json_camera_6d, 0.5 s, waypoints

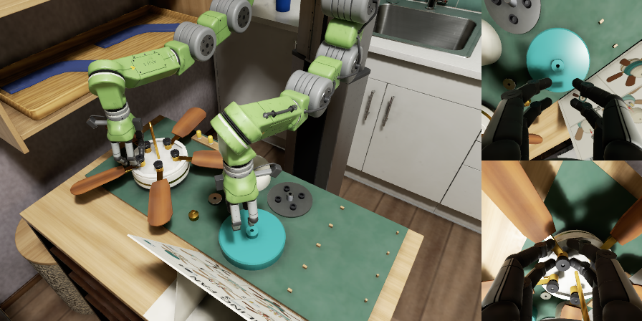R -306 -9 1000, 3 72 69, 5 -69 72, 16, tips 19 -17 146, 18 16 146, -18 20 148, -18 -18 147. L 0 123 806, 3 72 69, 22 67 -71, 31, tips 19 23 146, 18 -23 147, -18 -24 147, -18 23 146. Base. Camera 786, -3 -72 -69
{"right": {"position": [-0.306, -0.009, 1.000], "rotation": [-0.998, -0.011, 0.060, 0.051, -0.689, 0.723], "gripper": 0.016, "thumb": [0.019, -0.017, 0.146], "index": [0.018, 0.016, 0.146], "middle": [-0.018, 0.020, 0.148], "ring": [-0.018, -0.018, 0.147]}, "left": {"position": [0.000, 0.123, 0.806], "rotation": [0.975, -0.174, 0.136, 0.218, 0.672, -0.708], "gripper": 0.031, "thumb": [0.019, 0.023, 0.146], "index": [0.018, -0.023, 0.147], "middle": [-0.018, -0.024, 0.147], "ring": [-0.018, 0.023, 0.146]}, "base": [0.000, 0.000, 0.000]}

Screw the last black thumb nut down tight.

{"right": {"position": [-0.303, -0.014, 1.007], "rotation": [-0.831, -0.369, 0.417, 0.556, -0.587, 0.588], "gripper": 0.032, "thumb": [0.019, -0.024, 0.146], "index": [0.018, 0.024, 0.147], "middle": [-0.018, 0.023, 0.146], "ring": [-0.018, -0.026, 0.146]}, "left": {"position": [0.000, 0.124, 0.806], "rotation": [0.975, -0.174, 0.136, 0.218, 0.671, -0.708], "gripper": 0.031, "thumb": [0.019, 0.024, 0.147], "index": [0.018, -0.023, 0.147], "middle": [-0.018, -0.023, 0.147], "ring": [-0.018, 0.023, 0.146]}, "base": [0.000, 0.000, 0.000]}
